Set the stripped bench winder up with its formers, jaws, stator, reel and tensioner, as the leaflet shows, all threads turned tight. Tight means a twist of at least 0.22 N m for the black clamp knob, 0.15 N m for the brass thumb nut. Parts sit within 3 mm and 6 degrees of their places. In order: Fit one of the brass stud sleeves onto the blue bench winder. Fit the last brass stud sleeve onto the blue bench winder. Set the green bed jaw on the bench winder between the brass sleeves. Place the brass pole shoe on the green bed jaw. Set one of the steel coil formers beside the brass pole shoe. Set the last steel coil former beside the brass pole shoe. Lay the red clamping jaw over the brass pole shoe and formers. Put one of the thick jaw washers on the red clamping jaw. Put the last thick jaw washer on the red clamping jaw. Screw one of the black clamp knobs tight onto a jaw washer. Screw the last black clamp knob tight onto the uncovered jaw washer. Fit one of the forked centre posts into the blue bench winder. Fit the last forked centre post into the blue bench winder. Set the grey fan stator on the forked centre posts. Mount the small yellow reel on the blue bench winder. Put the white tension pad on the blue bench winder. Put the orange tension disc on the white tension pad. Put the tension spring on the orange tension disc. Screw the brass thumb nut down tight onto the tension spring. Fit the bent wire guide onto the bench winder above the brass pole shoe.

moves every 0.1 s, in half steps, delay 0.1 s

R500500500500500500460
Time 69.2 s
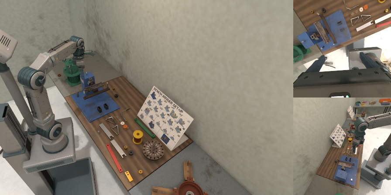C543 R406700514500600500532500405110e372650434

R510504490501498499460
R522512474501496496460
R541520456504490490463
R556526440507486482500
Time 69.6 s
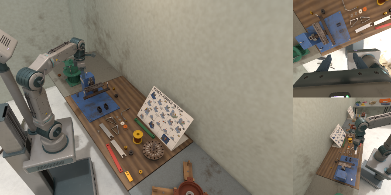C543 R409702511502600501534500406054e371650432

R567532429508482477500
R573534423511478474500
R576534423514476474500
R576534423514476474500
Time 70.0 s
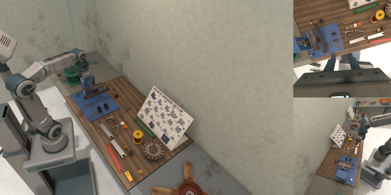C543 R424709496518598510548500412040e365651419

R570532429514480477500
R562528437513484481500e484514448
R546522450508488486500
R535516461506492491500
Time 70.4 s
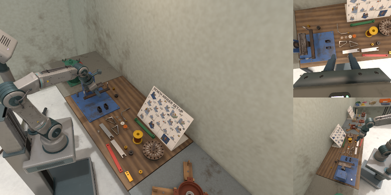C543 R438715482530593523560501420040e360654406

R522510477501496496500
hold
hold
R499500501500500500500
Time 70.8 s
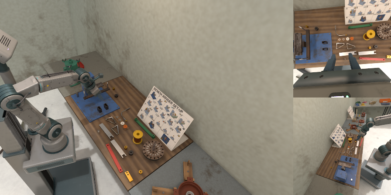C543 R441717478532591525562500422040e359654403

R500500500
hold
R500494500
R500480500e499482499
R500464500e499464499
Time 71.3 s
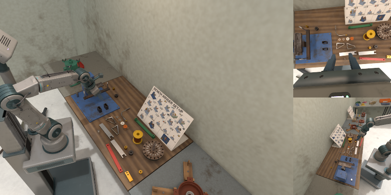C543 R441717478532591525562500422040e359654403

R500452500e499456499
R500450500e499458499
R500454500e499458499
R500458500e499458499
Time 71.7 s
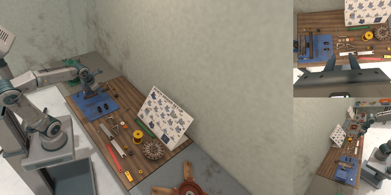C543 R441707478532591525562500422040e359646403

R500468500e500458500
R500482500e500468500
R500496500
hold
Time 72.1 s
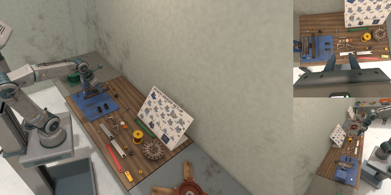C543 R441700478532591525562500422040e359638403

hold
hold
R504492496
R511490489
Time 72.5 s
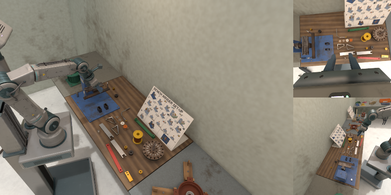C543 R441701478532591525562500422040e359638403

R524516479
R536550468
R549580458497500503500
R553596451496502504500
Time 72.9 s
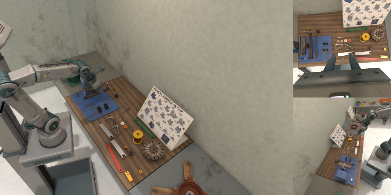C543 R446704473532591525562500422040e360638404

R556604448494502509500
R555606447492502511500
R555606447490504513500
R553606448489504514500
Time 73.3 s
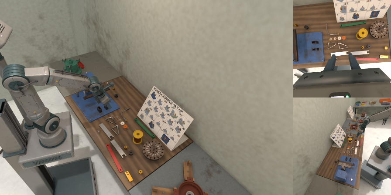C543 R458726463526594521562501421040e370634416

R556604448489504514500
R559602448489504514500
R559604446489504514500
R559604446489502514500
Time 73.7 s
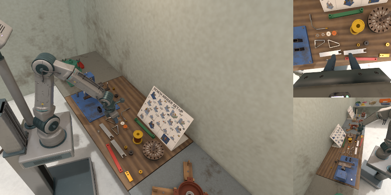C543 R470748452516598513559501419040e391637447

R557604447489502514500
R555602450490502513500
R548596454492504511500e608578524
R541588461494502509500e591574516
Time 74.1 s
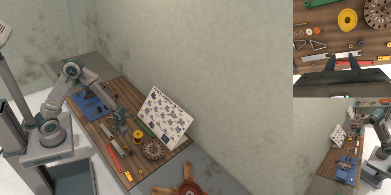C543 R482771441505600505557501418040e418652460

R527572476496502504500
R514552489
R504526496500500500500
hold
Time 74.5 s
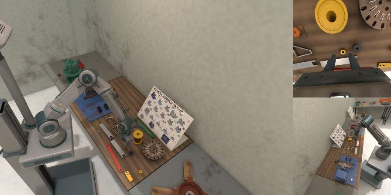C543 R488786435501600501556501417040e433665462

R500500500
hold
hold
hold
R497514497
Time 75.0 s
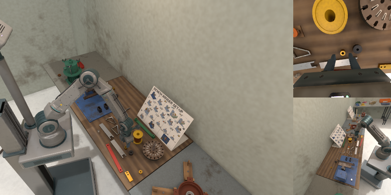C543 R489788435501600502556501417040e434666462

R497530494499500501500
R499540496
R500540497
R499534499
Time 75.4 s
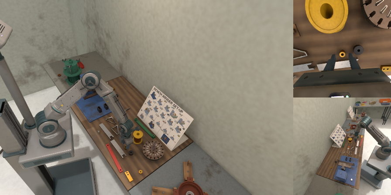C543 R488793434500600501556501417040e437669461

R500528500
R500518500
R500510500
hold
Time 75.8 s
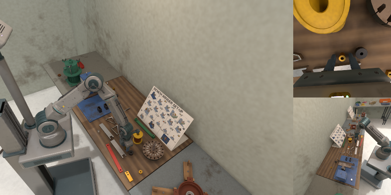C543 R488799434500600501556501417040e440672461

hold
R501498499499500499460
hold
R500500500500500500500
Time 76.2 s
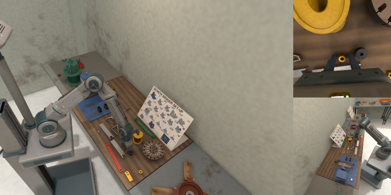C543 R488799434500600501556500417038e440672461

hold
hold
hold
R500478503
R497458509
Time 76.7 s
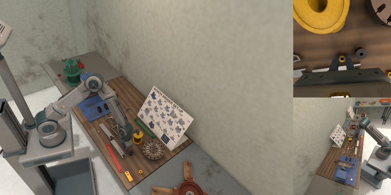C543 R488799434500600501556500417019e440672461

R489450528e461470526
R479452555
R471450584
R464446602
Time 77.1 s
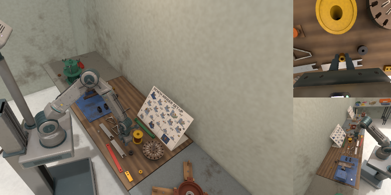C543 R486790440500600501556500417019e432666465

R460448609
R459450614e421474549
R459452614500498503500e423478545
R459452614e425480536
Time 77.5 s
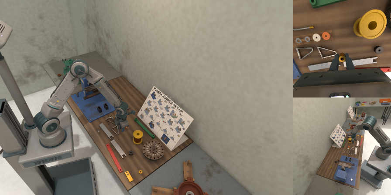C543 R478779463500600501556500417019e416659475

R459454614500496500500e428482531
R456456614e432486526
R455458615e437492525
R455460615501498501500e442496525
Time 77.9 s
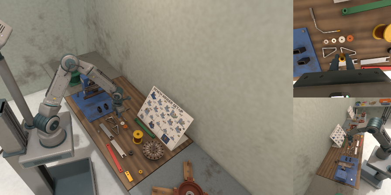C543 R469769487500600500558500418019e400655482

R455460615501496501500
R456460614500496500500
R456460614
R455460615500498500500e462514527
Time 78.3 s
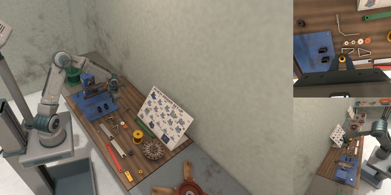C543 R459760511500600500559500420019e389655486

R456460616e465520530
R457460615501496501500e472522531
R457460615
R459462611
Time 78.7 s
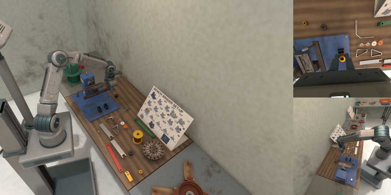C543 R449752536500600500561500421019e381658493

R463470598500498500500
R470480580
R479498553
R489514528
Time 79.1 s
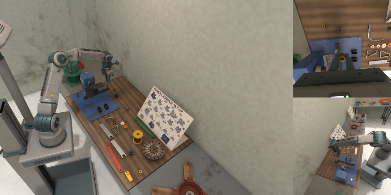C543 R441745557499600500562500422019e379664499

R497514511
hold
hold
hold
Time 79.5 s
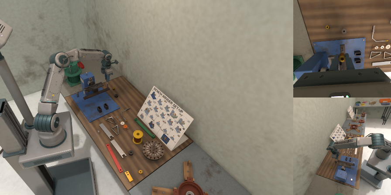C543 R439747561499600500562500421019e379667501

R499506499
R499510496
R500510497
R500508500
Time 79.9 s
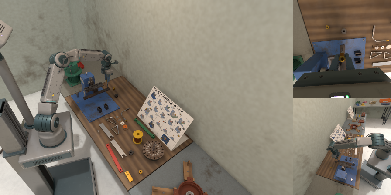C543 R439748561499600500562500421019e379667501

R500510500e493508507
R499512499e492508506
Re497504503
hold
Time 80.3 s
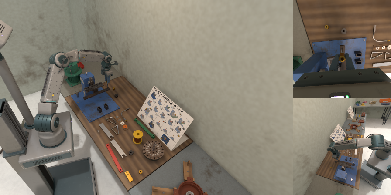C543 R439750561499600500562501421019e378668502

hold
R500516500
R500532500
R501542499
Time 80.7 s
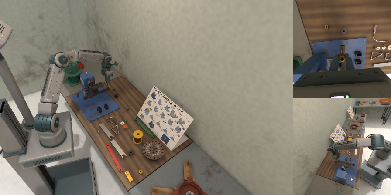C543 R439752561499600500562500421019e378668503

R501542499
R499544499
R500544500500500497500
R500538500
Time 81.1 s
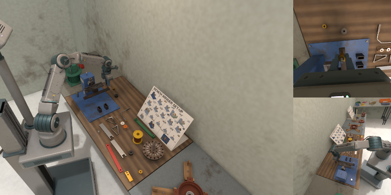C543 R439761561499600500562501421019e379671505

R499532499
R501518499
R500506500
hold
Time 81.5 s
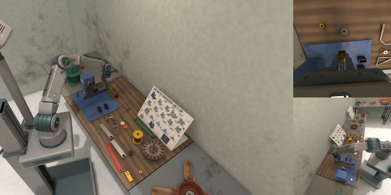C543 R439768561501600500562500422019e379674507

hold
R500500500500500500510
hold
hold
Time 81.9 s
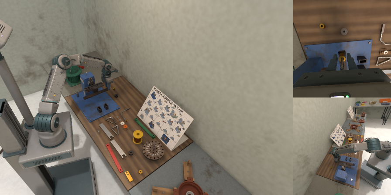C543 R439768561501600500562500422029e379674507

hold
R500486500
R500462500
R500432497e493476485
R500408497e491470477
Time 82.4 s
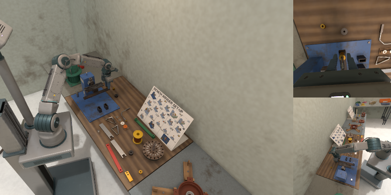C543 R439765561500600500562500422029e379672506

R500402500e497470477
R501414504e501478482
R504442518499500501511e508498497
R508472541e520524517
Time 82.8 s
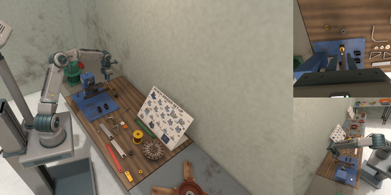C543 R439745561501600500562500422029e378666501

R515508565e532552536
R519540583e546580550
R521570582503504497500e542588549
R519596566507512493500e522580541
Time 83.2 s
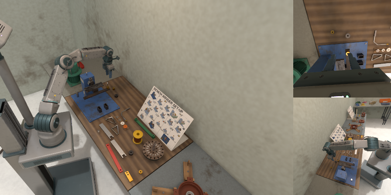C543 R442745574500600499562499421040e385677508

R516608552510520490500e505570535
R513612549510524487500
R513608549510524484500
R512598548508522486500
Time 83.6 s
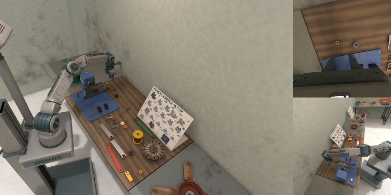C543 R445767586507600504552500414040e388693516

R509580537507518490500
R507562518504512493500
R503538506503506494500
R500516500
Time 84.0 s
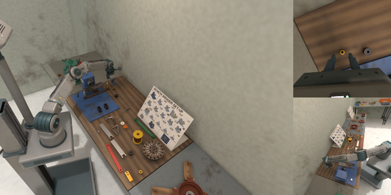C543 R447785594515599506540500408040e388707520

hold
hold
hold
R500514500
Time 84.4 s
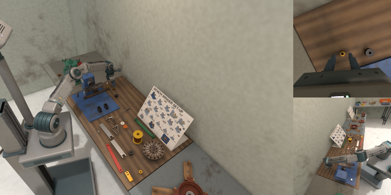C543 R447787594516598507539500408040e388708521

R501530499
R501542499
R501540499
R499534499
